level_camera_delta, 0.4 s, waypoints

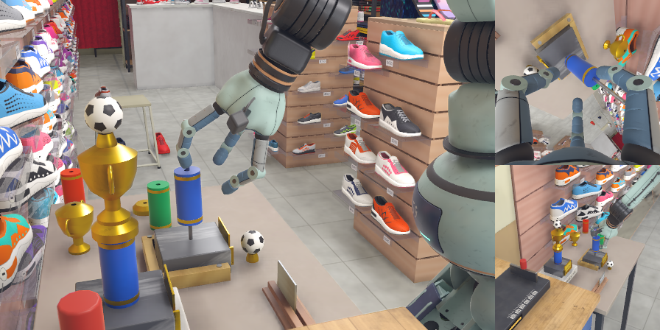R -50 248 686, -50 85 16, -61 -48 63, 61, tips 0 -37 146, 34 19 146, -33 19 146. Base. Camera 409, 0 34 94, 100 0 0

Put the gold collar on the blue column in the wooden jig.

R528429537505482485502t500499500i500500501m499500500 B500500500
